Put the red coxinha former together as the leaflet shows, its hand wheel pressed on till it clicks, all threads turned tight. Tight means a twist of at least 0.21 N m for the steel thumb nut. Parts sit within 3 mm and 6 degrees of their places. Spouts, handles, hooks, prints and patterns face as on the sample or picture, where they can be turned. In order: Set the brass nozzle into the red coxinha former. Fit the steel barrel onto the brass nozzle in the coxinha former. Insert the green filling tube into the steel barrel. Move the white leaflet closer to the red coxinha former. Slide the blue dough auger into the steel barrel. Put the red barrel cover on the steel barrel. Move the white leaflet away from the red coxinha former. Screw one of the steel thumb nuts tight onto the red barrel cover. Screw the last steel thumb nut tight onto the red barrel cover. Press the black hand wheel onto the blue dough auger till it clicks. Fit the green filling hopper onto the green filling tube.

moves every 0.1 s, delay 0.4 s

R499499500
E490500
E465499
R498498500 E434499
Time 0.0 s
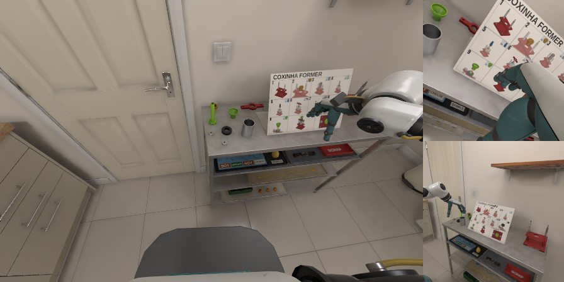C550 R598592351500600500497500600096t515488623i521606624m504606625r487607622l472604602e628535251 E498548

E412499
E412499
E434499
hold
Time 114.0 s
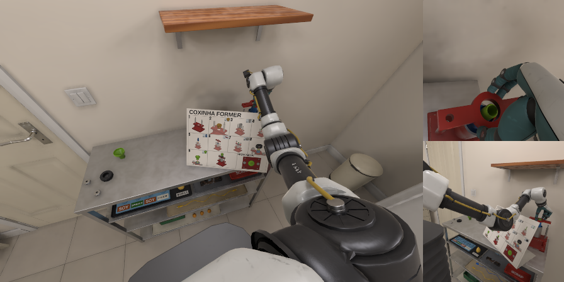C548 R563616430487599504534501594050t514513624i524577625m506578625r490543556l478541551e558592327 E473548

R501497497
hold
hold
R500497497
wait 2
R499498498
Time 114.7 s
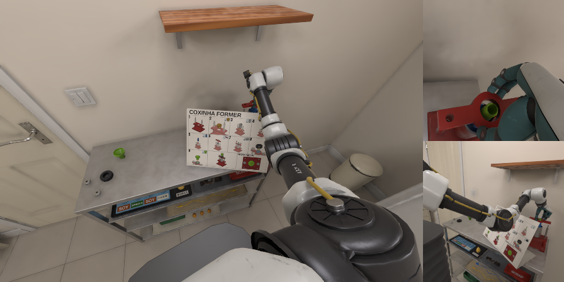C548 R563616430487599504534500594050t514513624i524577625m506578625r490543556l478541551e558592327 E473548

R499501499501500498500
R499503499
R499504498501500498500
R500503498
R500504498
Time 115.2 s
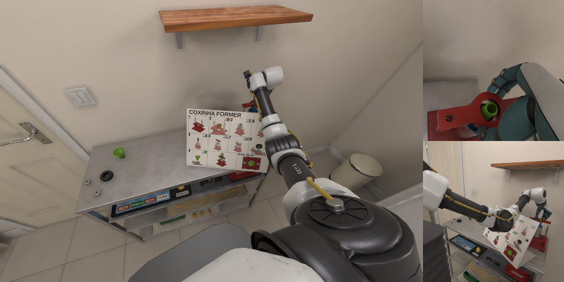C548 R563616429487599505534500594050t514513624i524577625m506578625r490543556l478541551e559593327 E473548

R500504498
R499504498
R499504498
R499504498
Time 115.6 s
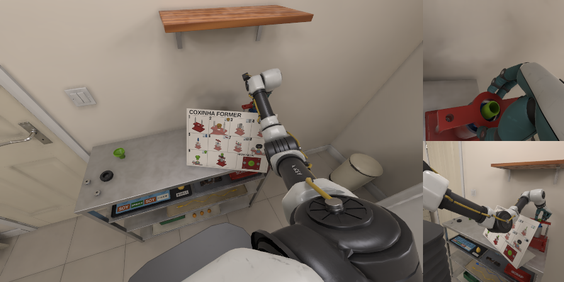C548 R563618430489599506534498594050t514513624i524577625m506578625r490543556l478541551e558594326 E473548

R499504498
R499504498
R500504498
R500504498
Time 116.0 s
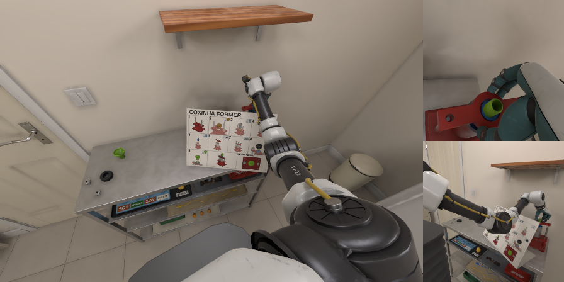C548 R563621430489599506534499594050t514513624i524577625m506578625r490543556l478541551e558595325 E473548

R500504499
R499504498
R499504498
R499502498
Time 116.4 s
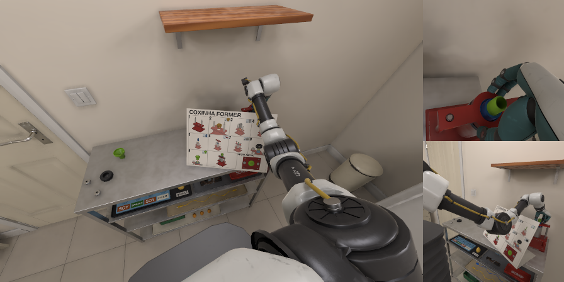C548 R563623429489599506534499594050t514513624i524577625m506578625r490543556l478541551e558596325 E473548

hold
hold
Rt501515498i499492499m501492498
R499498498t500499500i500499500m500499500
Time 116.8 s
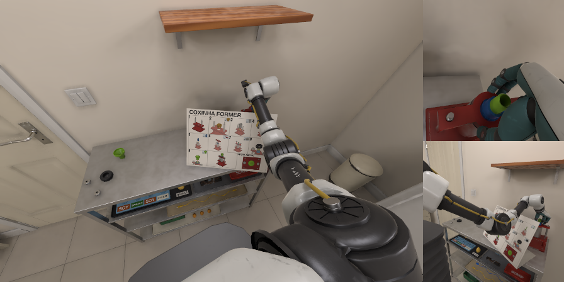C548 R563626430489599506534498594049t514513624i524578625m506578625r490543556l478541551e558596325 E473548

Rt500498500i500502500m500502500
Rt500497500i500504500m499504500
Rt500491500i500511500m500511500r500499502l500499501
R500496498t501489500i500512500m500512500r500496503l501497503
R500487498t501493500i500508500m501508500r500499505l501498505
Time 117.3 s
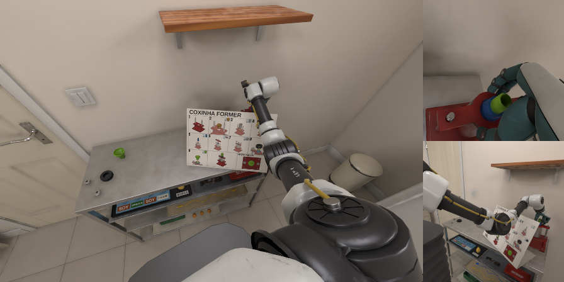C548 R563626430489599505534499594053t514511624i524578625m506579625r490543556l478541551e558596325 E473548

R500476498t501498500r500499504
R499461499500499499500t500501500r499501505
R498452498499498499500r500499505l500501503
R495450494496494498500t500501500
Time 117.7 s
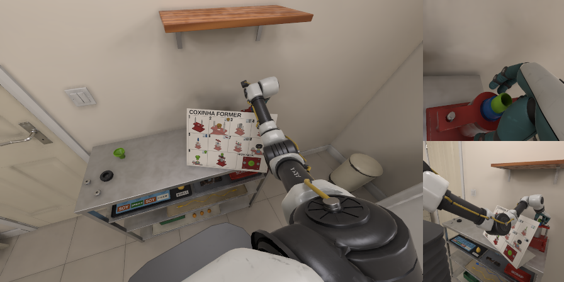C548 R563625429489599505534499594075t515501624i524590625m506591625r490540559l479539554e558596325 E473548

R492456488493491497500r500500502l500500502
R488462481491489496500r500500501l500500501
R485467477491489496500l500500501
R486474479492491497500
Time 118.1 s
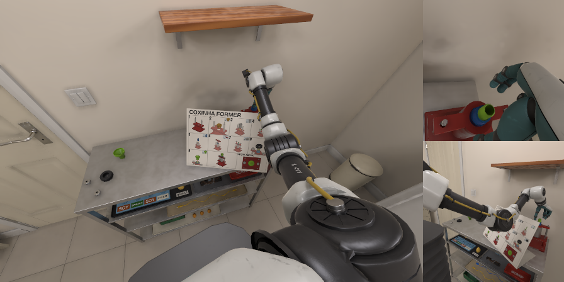C548 R562609429490599503531500595074t515502624i524590625m506591625r490540565l478540558e558590329 E473548

R489480483494493498500
R494488490496496499500l501499501
hold
hold
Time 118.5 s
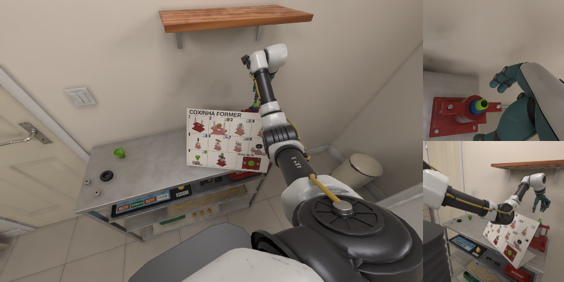C548 R558596421495600491518509598074t515502624i524590625m506591625r490540566l478540559e555585332 E473548

hold
hold
R499498498
B499507500
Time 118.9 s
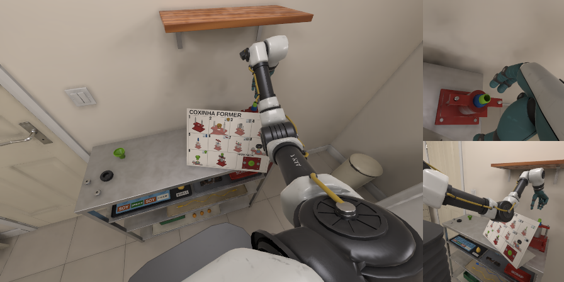C548 R557594419497599488515513598074t515502624i524590625m506591625r490540566l479539560e554584333 E473548

B496520500
B493534500
B491545500
B490552499
B490556499
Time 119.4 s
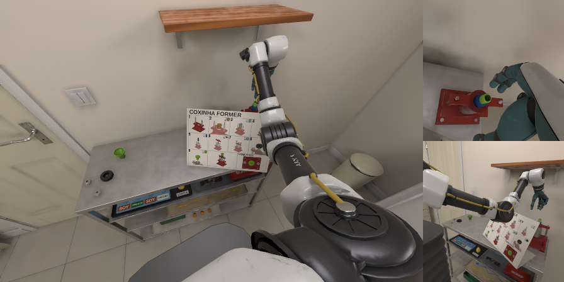C548 R556595419496599487515513598074t515502624i524590625m506591625r490540566l479539560e552584331 E473548

B490553499
B491545500
B493535500
B496522500
